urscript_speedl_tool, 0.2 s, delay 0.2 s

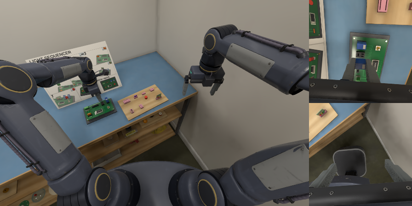R 188 400 357, 0 100 0, 100 0 1, 110. L -321 562 461, 0 100 0, 49 0 -87, 22. Camera 651, 0 80 60, 100 0 0

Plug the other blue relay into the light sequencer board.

speedl(in_tool([0.000, 0.000, 0.000, 0.00, 0.00, 0.00]), a=5) # right
rq_move(0) # right
speedl(in_tool([-0.001, 0.000, 0.064, 0.00, 0.00, 0.00]), a=5) # left
rq_move(255) # left
